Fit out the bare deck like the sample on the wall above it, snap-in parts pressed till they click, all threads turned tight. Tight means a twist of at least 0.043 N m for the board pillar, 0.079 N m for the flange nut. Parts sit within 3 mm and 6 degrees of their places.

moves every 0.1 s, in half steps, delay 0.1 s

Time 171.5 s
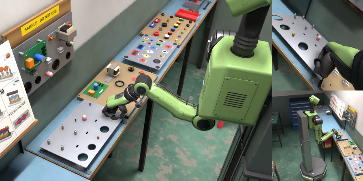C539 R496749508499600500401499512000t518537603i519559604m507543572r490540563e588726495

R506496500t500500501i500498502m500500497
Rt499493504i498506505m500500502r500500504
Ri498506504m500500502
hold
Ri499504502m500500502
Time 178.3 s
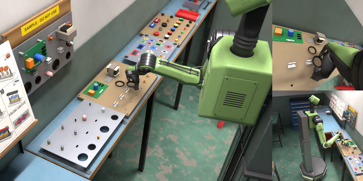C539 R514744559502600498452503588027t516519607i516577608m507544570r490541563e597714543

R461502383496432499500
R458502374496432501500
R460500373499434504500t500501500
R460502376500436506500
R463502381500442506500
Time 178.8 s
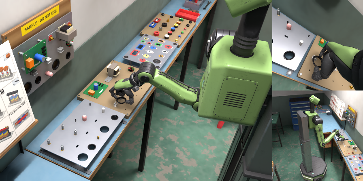C539 R503744528503600498410503544026t516519606i516577608m507544570r490541563e592724518

R471500407500456506500
R480500435500470506500
R490502465500484503500
hold
hold
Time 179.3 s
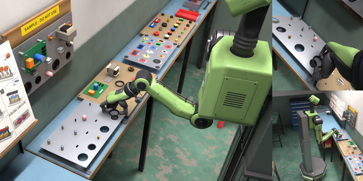C539 R497744510499600500401499515026t516519606i516577608m507544570r490541563e587726497

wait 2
B500500501
B500500511
B500500529
R499500499 B500500546
R497500497 B500500553
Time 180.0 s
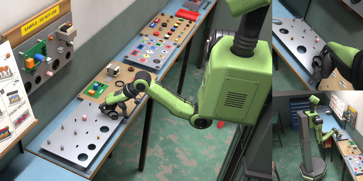C539 R495744506499600500401499511026t516519606i516577608m507544570r490541563e585726496

B500500549
B500500536
B500500516
R501498501
hold
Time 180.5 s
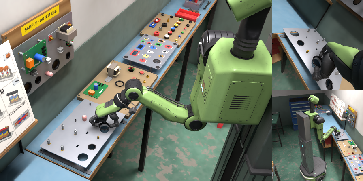C539 R488744489500600500400500496026t516519606i516577608m507544570r490541563e579726493

R500500500
hold
hold
hold
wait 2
R500510500
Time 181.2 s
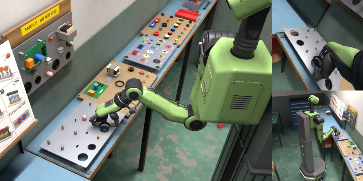C539 R488744490499600500400499496026t516519606i516577608m507544570r490541563e579726494

R500518500501498501500
R500518500
R500514500
R500510500
R501504501500502500500
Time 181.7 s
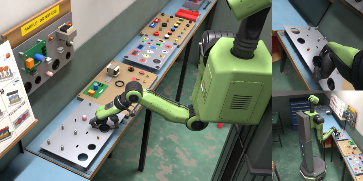C539 R488748490499600500400499496026t516519606i516577608m507544570r490541563e581726494

R501502501
R497502500500500500500
R497502497
hold
R500502497
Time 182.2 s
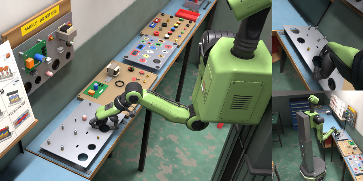C539 R488748490499600500400499496026t516519606i516577607m507544570r490541563e581726494

R503502497500498500500
R504502499
hold
R500502503
hold
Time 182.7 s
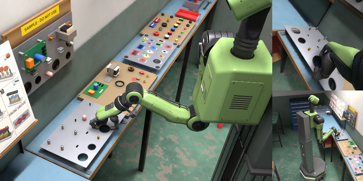C539 R488748489498600500400498495026t516519606i516577607m507544570r490541563e581726493

R499502501
R499502501499500499500
hold
R500502500500500500500
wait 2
Rt500501500
Rt500499500i500501500
Rt500498500i500502501
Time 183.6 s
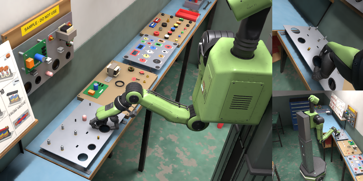C539 R488748489498600500400498496026t516519606i516577607m507544570r490541563e581726494

hold
R497494500500500497500
R497488500
R497488500t500499500i500500499m500500501r500500501
Ri500499499m500500502r500499502
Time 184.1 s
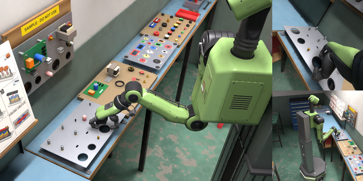C539 R488747489500600500400500496029t516518606i516579608m507544570r490541563e580726494

Rt500498501m500500503r500499503
R500500500
Rt500504500i500496501m500500502
Ri500495500
Rt501509499
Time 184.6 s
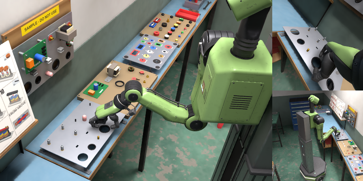C539 R488746489500600500400500496027t516518607i516576608m507544574r490540566e579726494

Rt501504500i501495500
Rt500502500i500495500
Ri501496500
hold
hold
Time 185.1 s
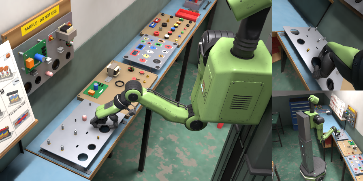C539 R488746489500600500400500496018t517523607i517569608m507544574r490540566e579726494

Rt500503499i500496499m500500499
Rt501502500i500499500m499500500
Rt500503499i500497499
Rt501500500i500502500m500500501
hold
Rt500499501i500502501
R500502500
R500508500
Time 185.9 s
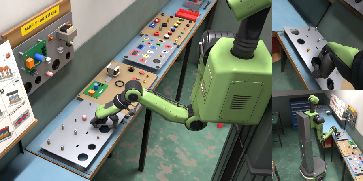C539 R488746489500600500400500496016t517525606i517569607m506544574r490540566e579726494

R500516500
R500516500
R500518500
R500522500i499500501
R501526501
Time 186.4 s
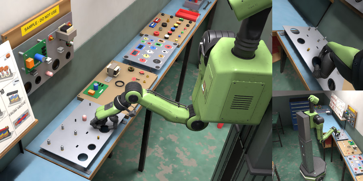C539 R488748489499600500400499496016t517525606i518568606m506544574r490540566e580726494

R503528500
R501532501
hold
R501530501t501502501i500498501m500500499
R501522501t501505500i501495500m500500497r500500497
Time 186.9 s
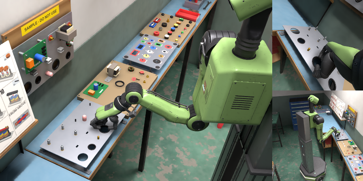C539 R488748489498600500400498496015t517526604i517569606m506544574r490540566e580726494

R501514501t501507500i501493499
R501506501m500500497
R500500500i500497500m500500497r500500497
R500498500t501500501i500501501m500500497
Rt500497501i499503502m500500497r500500497
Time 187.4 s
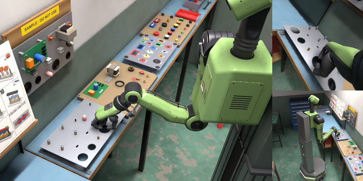C539 R488748489500600500400500496006t517532604i518562605m507544570r490540562e580727494

Rt500493502i499507503m500500502r500500505
Rm500500506
Ri499506502
Rt499498500
R500500500t499498500i499504501
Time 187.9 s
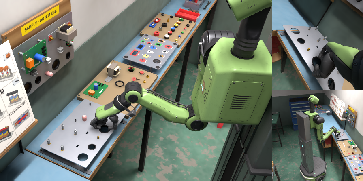C539 R488748489499600500400499496015t517526606i517568607m506544574r490540566e580726494

hold
R500502500
Rt500501500
Ri500501501
Ri500500501
hold
Rt500497500i499503501
R501488507501502499500t500495500i499505501
R504466518501506499500
R509458551504516499500i500502499
